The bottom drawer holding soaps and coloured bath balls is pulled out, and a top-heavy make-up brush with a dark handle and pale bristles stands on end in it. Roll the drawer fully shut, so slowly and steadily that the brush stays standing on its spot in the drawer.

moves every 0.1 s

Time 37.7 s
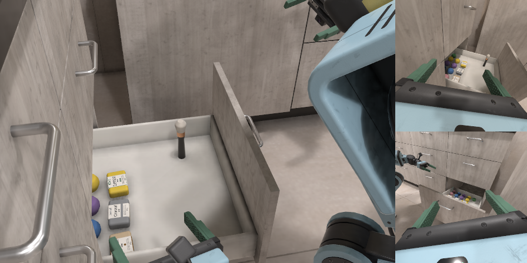C541 R565605481418508443445461573110e666596460 L484623339452521585588511547110e578607257

R500500500500500500478
R496503495500501498500
R489506486501501494463
R481511476501502490500
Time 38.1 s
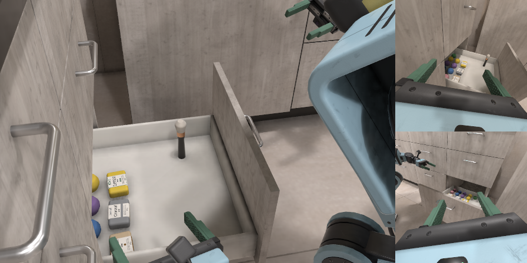C541 R562607477419513444443463574068e667595460 L484623339452521585588511547110e578607257

R476516468501503486469
R474519462502504485500
R474521460503504485470
R475523459503503486500
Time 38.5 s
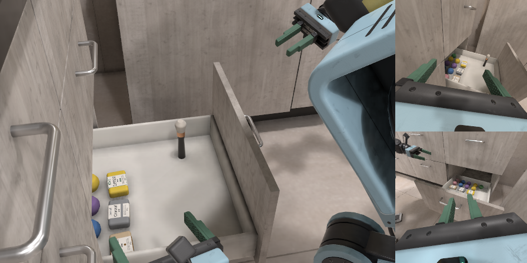C541 R552614463420530448440473575030e667591464 L484623339452521585588511547110e578607257

R477524459503502487471
R480525459503502488500
R483526458503502489500
R486528457504502490500e481515500
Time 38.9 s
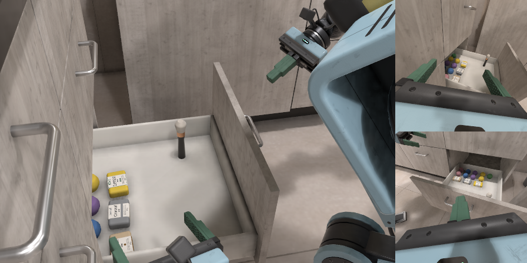C541 R542627442426548452438481576000e660590470 L484623339452521585588511547110e578607257

R488529457505502492500e482526489
R490530458506501494500e485532479
R493531459507501496500e488534472
R495531461506501498500
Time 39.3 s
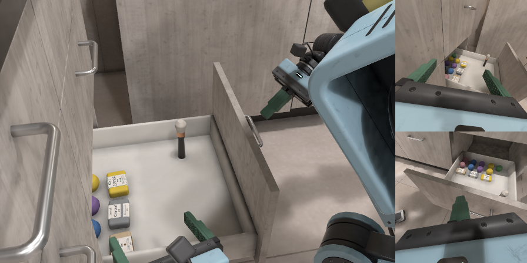C541 R539638426429557458438479576000e654603461 L484623339452521585588511547110e578607257

R497530465506501499500
R498524473505501499500
R499515483503501500500
R499507491
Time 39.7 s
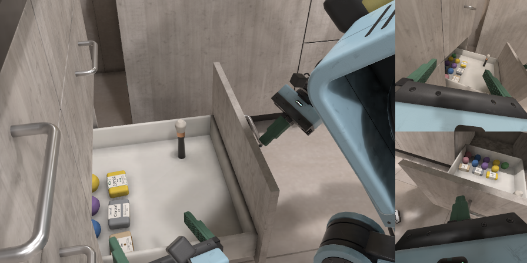C541 R538649414429560463439475575000e652612449 L484623339452521585588511547110e578607257

R500503497
hold
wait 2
R499500500
R497500500
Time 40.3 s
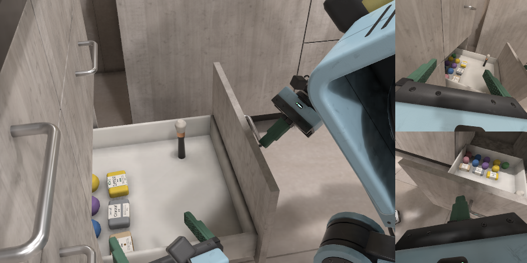C541 R538649414429560463439475575000e652613448 L484623339452521585588511547110e578607257

R496500499
R496500499
R495500499
R495500499
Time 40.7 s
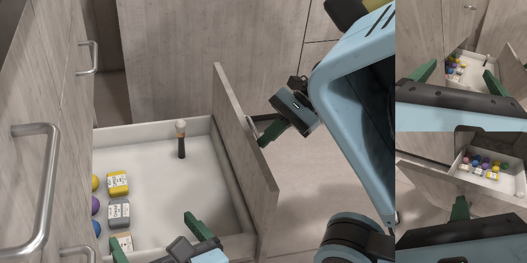C541 R536649413429560463439475575000e650614448 L484623339452521585588511547110e578607257

R495500499501500500500
R495500499
R494500498
R492500498500500501500
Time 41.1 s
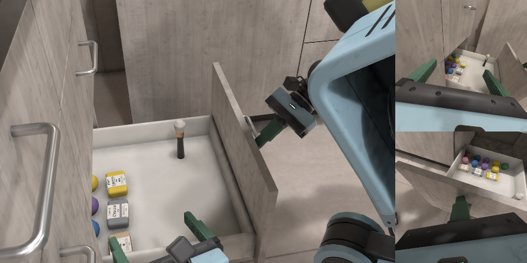C541 R534649413429560463439474575000e648615447 L484623339452521585588511547110e578607257

R490499497
R488499497
R485499496500500501500
R483499496
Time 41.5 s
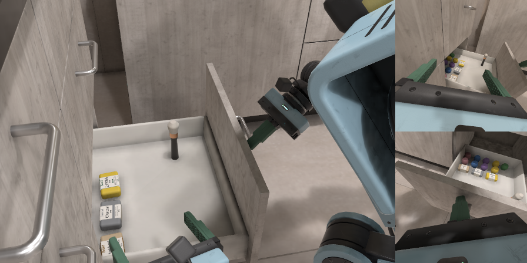C541 R530649412429560464439473575000e644617445 L484623339452521585588511547110e578607257

R481499495501500501500
R479499495
R477499495500499502500
R477500495500500502500
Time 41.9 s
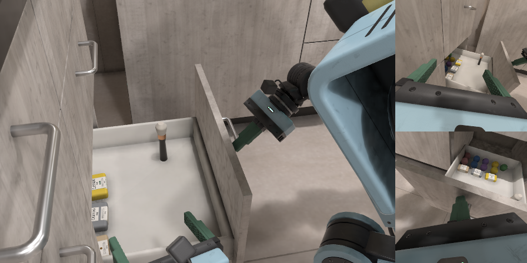C541 R520649410428559464440472574000e635620443 L484623339452521585588511547110e578607257

R477499495501500502500
R477499495
R477499495501500501500
R477500495
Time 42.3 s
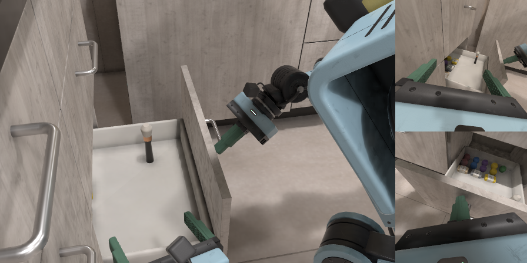C541 R510649408427559465440470574000e626622440 L484623339452521585588511547110e578607257

R477500495501500501500
R477500495501500502500
R478500495
R478500495
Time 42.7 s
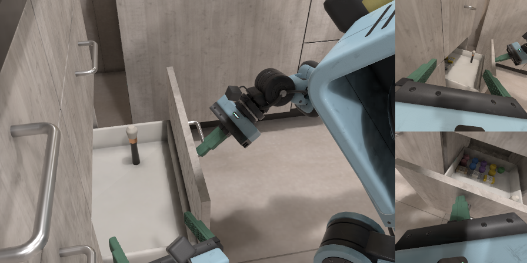C541 R500649406426558466441468574000e617623437 L484623339452521585588511547110e578607257

R477500495501500501500
R477500495
R477500495500500501500
R478500495501500502500
